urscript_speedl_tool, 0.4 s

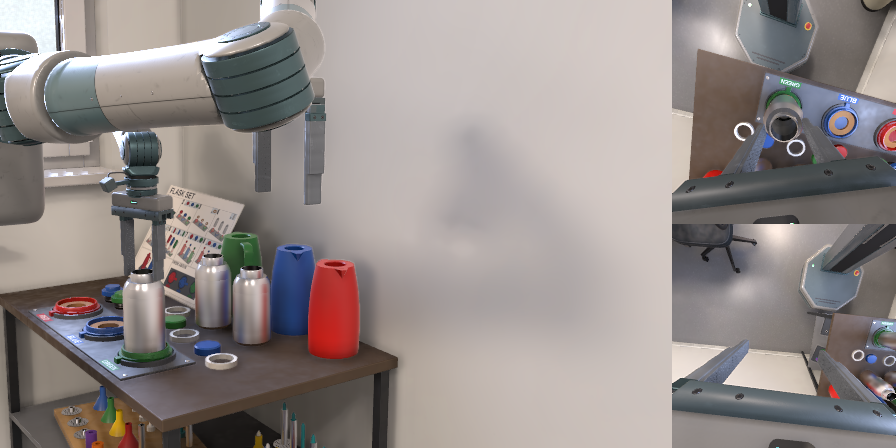R -70 181 1211, 0 100 0, -58 0 82, 128. L -397 431 1678, 0 100 0, -87 0 48, 68. Base. Camera 626, 0 19 98, 100 -2 0

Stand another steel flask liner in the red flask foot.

speedl(in_tool([0.000, 0.000, 0.000, 0.00, 0.00, 0.00]), a=5) # right
rq_move(0) # right
speedl(in_tool([-0.048, 0.003, -0.054, 0.00, 0.00, 0.00]), a=5) # left
rq_move(120) # left
set_base([0.000, 0.000, 0.000])
